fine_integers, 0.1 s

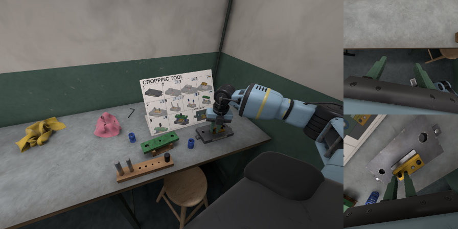R 461 -480 62, 0 0 -100, -63 -78 0, 17. L 461 330 146, 42 -20 -89, -44 -90 0, 68. Base. Head -32 39. Camera 176 -45 546, 66 -41 -63, -53 -85 0
46131,-47979,6155,-29612,10484,60,1699,46144,32951,14608,28751,-6670,7076,6787,0,0,0,-5578,6822

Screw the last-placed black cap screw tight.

46017,-48156,6152,-31044,4845,51,2325,46132,32954,14615,28752,-6670,7078,6787,-6,-13,0,-5573,6822
